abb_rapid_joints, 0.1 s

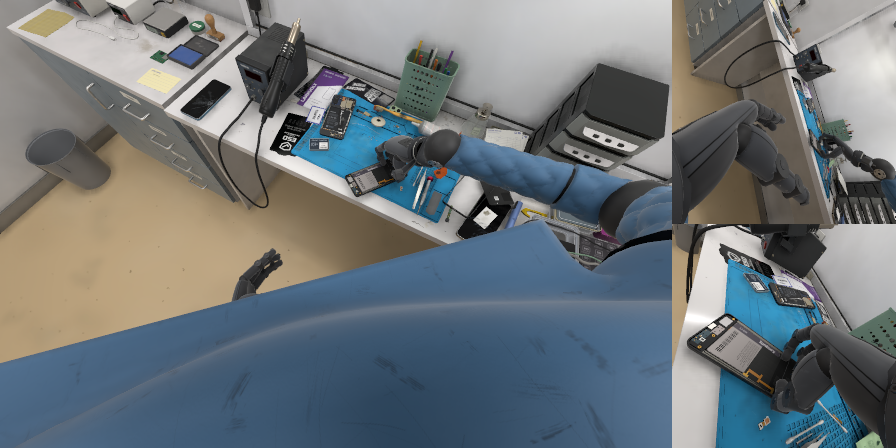R joints 26 49 -52 101 24 -48 43, 484 -271 760, 0 1 -100, 99 17 1, 17, tips 17 24 108, 26 70 109, 6 44 75, -13 40 67. L joints -21 33 -40 100 20 21 99, 266 69 787, 24 -97 8, -91 -19 37, 96, tips 17 13 122, 29 -106 124, 6 -107 125, -18 -107 121. Torso joints 391. Head -15 66. Camera 103 -16 1371, 39 -10 -91, -26 -97 0
T_ROB_R: MoveAbsJ [26.4,49.4,-51.8,100.9,23.7,-48.2,43.3], vmax, fine, tool0;
T_ROB_R: g_MoveTo 16.6;
T_ROB_R: Set_thumb [17.4,23.8,107.7];
T_ROB_R: Set_index [26.0,69.7,109.3];
T_ROB_R: Set_middle [5.6,43.9,75.1];
T_ROB_R: Set_ring [-13.1,39.9,67.1];
T_ROB_L: MoveAbsJ [-20.7,32.6,-40.4,99.8,19.7,21.0,98.9], vmax, fine, tool0;
T_ROB_L: g_MoveTo 96.0;
T_ROB_L: Set_thumb [16.8,12.6,122.0];
T_ROB_L: Set_index [29.1,-105.9,123.5];
T_ROB_L: Set_middle [5.6,-106.9,124.6];
T_ROB_L: Set_ring [-18.0,-107.0,121.0];
Set_torso [391.2];
Set_head [-15.0,66.1];

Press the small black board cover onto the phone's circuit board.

T_ROB_R: MoveAbsJ [26.5,49.6,-51.5,102.2,23.4,-50.0,43.9], vmax, fine, tool0;
T_ROB_R: g_MoveTo 17.2;
T_ROB_R: Set_thumb [17.3,23.3,108.3];
T_ROB_R: Set_index [26.0,70.7,109.5];
T_ROB_R: Set_middle [5.6,43.9,75.3];
T_ROB_R: Set_ring [-13.1,39.9,67.2];
T_ROB_L: MoveAbsJ [-20.8,32.6,-40.4,99.8,19.7,21.1,98.9], vmax, fine, tool0;
Set_head [-15.1,66.1];
